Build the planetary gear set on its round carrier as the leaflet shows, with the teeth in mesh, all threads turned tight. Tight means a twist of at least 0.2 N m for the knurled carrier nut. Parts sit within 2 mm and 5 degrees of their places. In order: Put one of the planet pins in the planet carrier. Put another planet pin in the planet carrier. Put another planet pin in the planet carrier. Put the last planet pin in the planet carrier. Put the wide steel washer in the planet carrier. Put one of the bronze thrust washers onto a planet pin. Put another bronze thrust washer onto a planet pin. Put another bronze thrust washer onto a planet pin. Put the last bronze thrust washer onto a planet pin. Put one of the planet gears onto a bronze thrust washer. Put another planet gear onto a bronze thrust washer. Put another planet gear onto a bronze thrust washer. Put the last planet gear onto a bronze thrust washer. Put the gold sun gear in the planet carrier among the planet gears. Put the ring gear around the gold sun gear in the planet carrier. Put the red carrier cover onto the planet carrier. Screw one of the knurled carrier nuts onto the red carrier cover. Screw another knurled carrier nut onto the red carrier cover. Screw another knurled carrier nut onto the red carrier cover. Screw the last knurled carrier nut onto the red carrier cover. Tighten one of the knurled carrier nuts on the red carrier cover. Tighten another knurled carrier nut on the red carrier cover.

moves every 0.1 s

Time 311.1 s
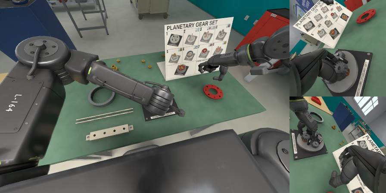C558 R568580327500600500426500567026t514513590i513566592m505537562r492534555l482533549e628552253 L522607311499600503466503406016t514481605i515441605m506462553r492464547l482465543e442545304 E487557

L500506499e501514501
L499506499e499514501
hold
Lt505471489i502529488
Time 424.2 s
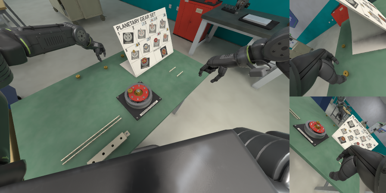C558 R568580326500600500426499567025t512513605i512566606m505536562r491533555l482533550e628564256 L435598386500600499483499401026t513487605i513434605m505463562r492466556l482468550e412537293 E487557

L484526518501480501500e517525514
L488538514500484500500e518531514
L492542508500490500500e515530511
L496538503e511525507
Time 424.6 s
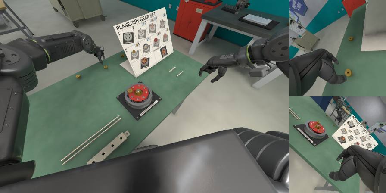C558 R568580326500600500426499567025t512513605i512566606m505536562r491533555l482533550e628564256 L430609392500600499504499400026t513487605i513434605m505463562r492466556l482468550e418547297 E487557

L499526500501498501500
hold
hold
hold
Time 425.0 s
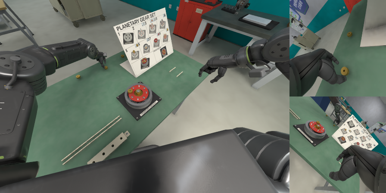C558 R568581326500600500426499567025t512513605i512566606m505536562r491533555l482533550e628564256 L430617393499600499506500400026t513487605i513434605m505463562r492466556l482468550e419551298 E487557

hold
L500505498
L501511497
L501515497
